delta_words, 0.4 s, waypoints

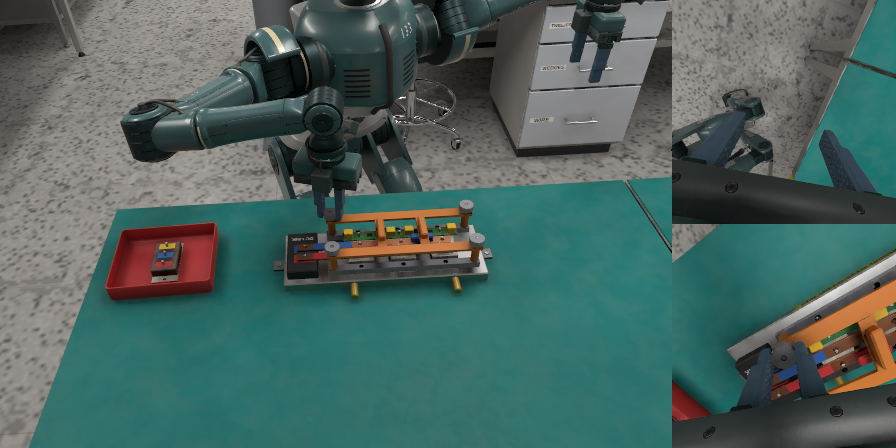R -40 689 803, 0 100 0, 96 0 -27, 23. L 484 573 1095, -3 100 -1, 11 -1 -99, 80. Base. Camera 780, -3 67 74, 100 4 0

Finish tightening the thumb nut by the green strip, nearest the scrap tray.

R right 1 cw 28 close 8 L right 0 B500500500
